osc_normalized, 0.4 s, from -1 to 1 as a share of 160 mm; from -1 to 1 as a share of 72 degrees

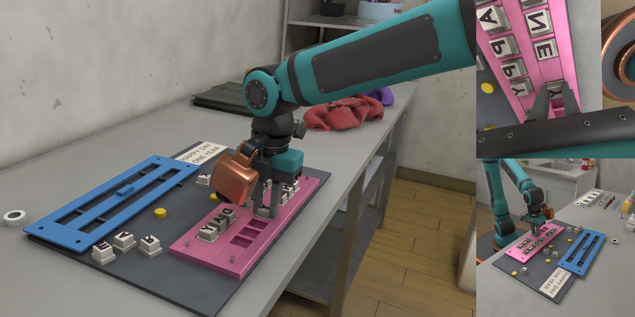R 519 -36 38, 0 0 -100, -97 -23 0, 22. Camera 117 527 437, 59 -70 -40, -75 -66 4

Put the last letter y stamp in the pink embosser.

[0.000, 0.000, 0.000, 0.000, 0.000, 0.000, 0.33]
